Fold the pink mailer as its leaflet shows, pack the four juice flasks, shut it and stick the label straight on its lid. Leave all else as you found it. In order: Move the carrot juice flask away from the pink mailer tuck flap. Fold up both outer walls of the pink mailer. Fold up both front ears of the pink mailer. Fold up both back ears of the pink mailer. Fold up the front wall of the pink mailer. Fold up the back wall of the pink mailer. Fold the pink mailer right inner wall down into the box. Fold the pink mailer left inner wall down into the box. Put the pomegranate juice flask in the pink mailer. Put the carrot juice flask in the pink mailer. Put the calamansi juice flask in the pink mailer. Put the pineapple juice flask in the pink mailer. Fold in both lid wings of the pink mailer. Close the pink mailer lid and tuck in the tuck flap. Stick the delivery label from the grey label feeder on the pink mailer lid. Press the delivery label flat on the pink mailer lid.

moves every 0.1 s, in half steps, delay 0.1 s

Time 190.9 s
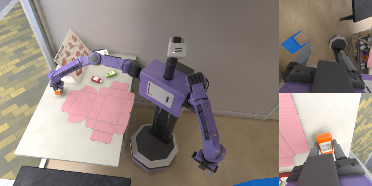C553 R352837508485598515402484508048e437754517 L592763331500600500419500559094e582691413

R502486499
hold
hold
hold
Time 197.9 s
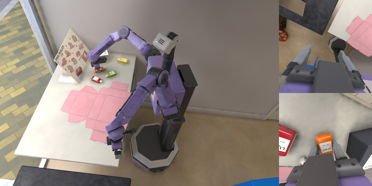C553 R424847578508598520465484592048e486744581 L484763354500600500483500599094e534691420

L491562520501528479500e482506478
L487588531501540470500e475508469
L484608544500554466500e467512463
L482624557502568465500e460518458
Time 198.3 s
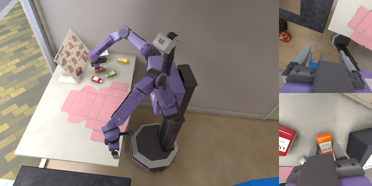C553 R424847578507598520465484592048e486744581 L483772358511599499498501600094e531692417

L479632572503582466500e456522453
L473634587507592471500e455528449
L467630605512600477500e455530446
L460620621518604488500e457534445
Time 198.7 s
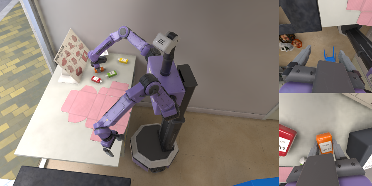C553 R424847578507598520465484592048e486744581 L479796370530595490544495590094e523696409

L456606638524606498500e463534445
L453588650528602508500e467536447
L453566656530596514500e472536450
L453544656531586521500e477534454
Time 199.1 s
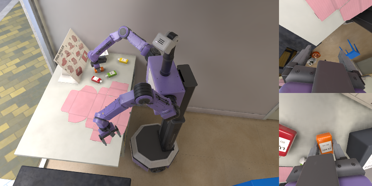C553 R424847578508598520465484592048e486744581 L472816393526595483589483543094e515703400

L458524647530576524500e481530458
L464508629529562523500e487526462
L473498603524546519500e491520471
L481494571517530514500e495514478
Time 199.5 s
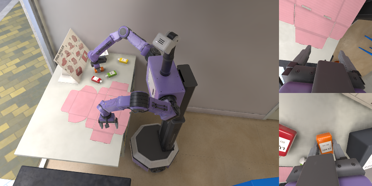C553 R424847578507598520465484592048e486744581 L465822420508599492599492493094e511708393

L489496540510516510500
hold
hold
hold
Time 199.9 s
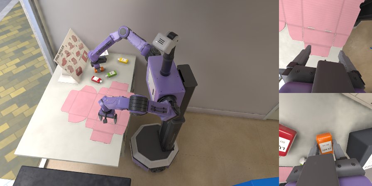C553 R424847578507598520465484592048e486744581 L462821429500600500598500479094e510710390

hold
L502498499500500500500
R500500500501500502490 L499508498
L496526501
R500494500e506502508 L491546502
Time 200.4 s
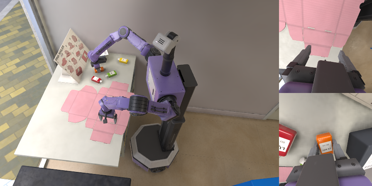C553 R424847578507598520465484592048e486744581 L462821429500600500598500479094e510710390

R500484500 L488560502
R500466497499498498521 L488556502500500500460
R502444490 L493538501500500500460
R514434476497490500500 L496516498501500502460
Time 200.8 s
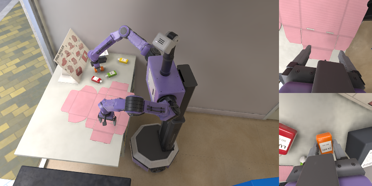C553 R424845578507598520464483592065e488743582 L460831430501600500598499479089e505715393

R534438454494480499500 L499502498501500502460
R554452430493468498500e543476530 L502498499501500502460
R568464410490458498500 L503498500500500500480
R576472401490452498460
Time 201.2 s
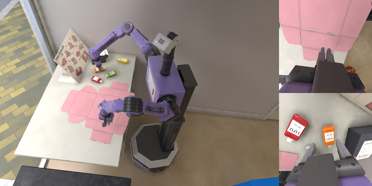C553 R429834571505598518455486588068e494737586 L460833430500600500598500479008e504717393

R579476395490450498460 L500500500
R581476394489450496460e528496518
R583478393489448496470e521502516
R581478394487448497500
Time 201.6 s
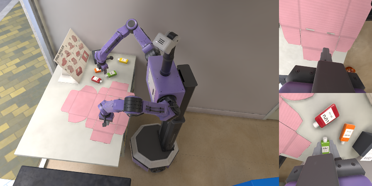C553 R444829550501599513428492569006e502735591 L460833430500600500598500479000e504717393

R581478394487448497500
R578480394487450497500
R574486395489450496500e483486483
R567504403489454496500
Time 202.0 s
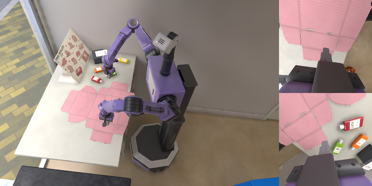C553 R456825534499600506411496546000e502734591 L460833430500600500598500479000e504717393

R561534413492462496500
R552552434493474498500 L498502501
R540556454 L498506501
R527544473 L500512500
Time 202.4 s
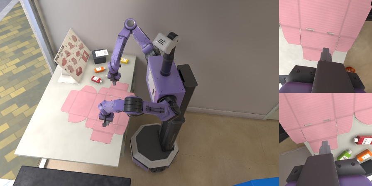C553 R467829518499600502403499523000e495732584 L460833430500600500598500479000e504717393

R515530487 L500514500
R507520496 L500514500
R503514500 L500512500
R500510500 L500508500
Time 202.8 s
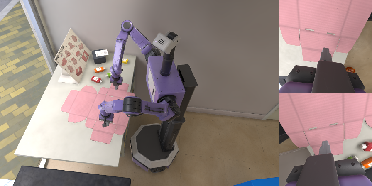C553 R471835514499600501402499522000e491733581 L460835430500600500598500479000e503718393

L500504500
hold
R500500500
hold
hold
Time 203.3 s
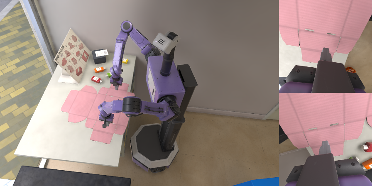C553 R471836514499600500402499522000e490734580 L460836430500600500598500479000e502719394

R500512500e494510499 L500512500
R500528500e487520497 L500528500
R500550500499498498500 L503552500
R498564501 L503566500
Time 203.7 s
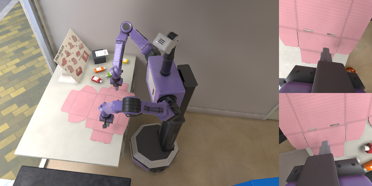C553 R471839514500600500402499522000e489735580 L460839430500600500598500479000e501720394

R500560500 L503560500498500501500
R500544500 L500544500
R502524499 L500524500
L502512499
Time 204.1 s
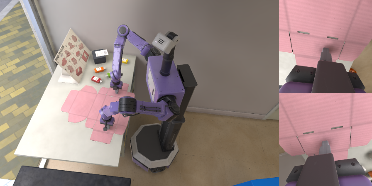C553 R470849515500600500402500521000e485740577 L460849430500600500598500479000e497725398

hold
R500506500
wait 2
L500506500
R500508500 L500508500
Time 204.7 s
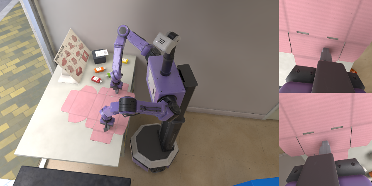C553 R471849514500600500402500521000e484740577 L460849430499600500598501479000e497726398

R496510495 L501510494
R491512489500498500500 L500512487499496498500
R477512475500494500500 L498512473500492497500
R461512459500488500500 L496512457500488497500
R446512444499484498500e465514451 L492512440499486498500
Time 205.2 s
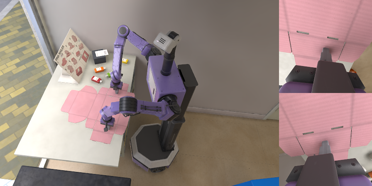C553 R470849514500600500402500520000e483740575 L460849429499600500598501480000e497726397

R435512434499482498500e464516447 L489512431499484498500
R426512439500482500500e465522446 L487512438500480500500
R420512450500480500500 L484512449499480498500
R410512463500478500500 L478512464499478498500
